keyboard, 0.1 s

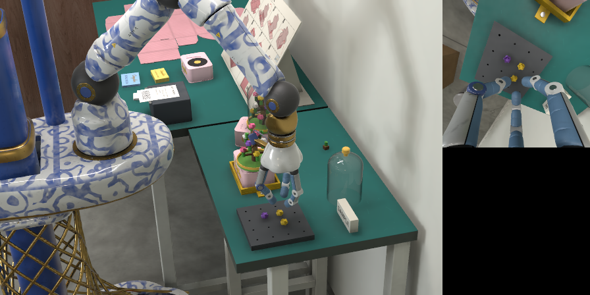R 82 971 1346, -1 100 2, 98 1 18, 23, tips 0 -19 147, 17 10 147, -17 10 147. Base. Camera 1053, -3 53 85, 100 5 0

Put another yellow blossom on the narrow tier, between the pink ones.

> d1 f5 s2 q1 x1
